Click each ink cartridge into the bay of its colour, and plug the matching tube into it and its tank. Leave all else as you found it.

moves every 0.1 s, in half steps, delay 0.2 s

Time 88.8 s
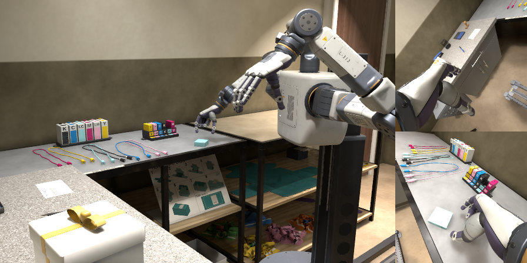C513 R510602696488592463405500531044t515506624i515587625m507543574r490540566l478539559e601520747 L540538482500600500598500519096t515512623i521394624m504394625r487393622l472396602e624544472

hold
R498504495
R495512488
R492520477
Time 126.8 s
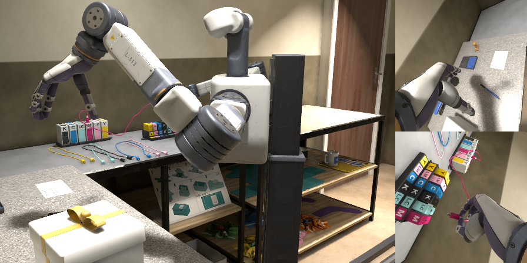C513 R460577735476532592403500475000t517536606i519553608m507545564r490543556l478541551e573533690 L428538455500600500599500488096t515512623i521394624m504394625r487393622l472396602e505543419

R501520503514502503500
hold
hold
R501500498
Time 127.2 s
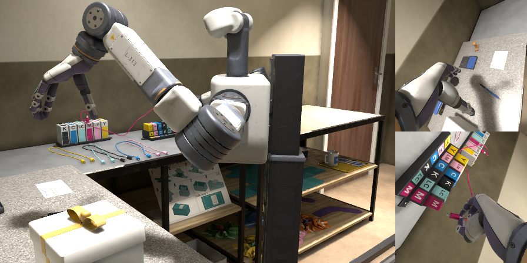C513 R463582740477517596403500477000t516537606i519553608m507545564r490543556l478541551e573538690 L428538455500600500599500488096t515512623i521394624m504394625r487393622l472396602e505544419

hold
hold
hold
hold
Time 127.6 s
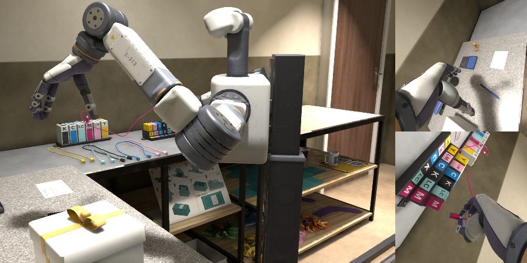C513 R463582739477517596403500477000t516537606i519553608m507545564r490543556l478541551e572538690 L428538455500600500599500488096t515512623i521394624m504394625r487393622l472396602e505544419

hold
hold
hold
hold
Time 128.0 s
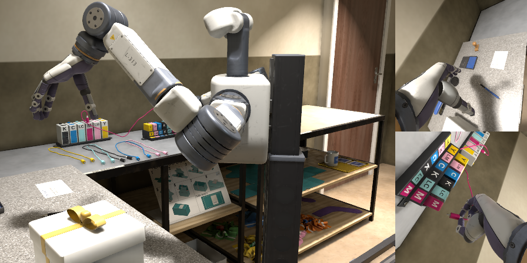C513 R463582739477517596403500477000t516537606i519553608m507545564r490543556l478541551e572538690 L428538455500600500599500488096t515512623i521394624m504394625r487393622l472396602e505543419

R500506500498500512500i501495497
R500510500495500525500t502506497i501494496
R498512499495500529500m500500499
R498512499497500526500
R498506499497500517500
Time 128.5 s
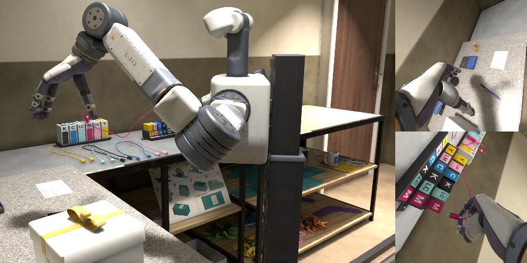C513 R463583739476516596403488477000t517537606i520553608m507545564r490543556l478541551e573542691 L428538455500600500599500488096t515512623i521394624m504394625r487393622l472396602e505543419

hold
hold
hold
hold
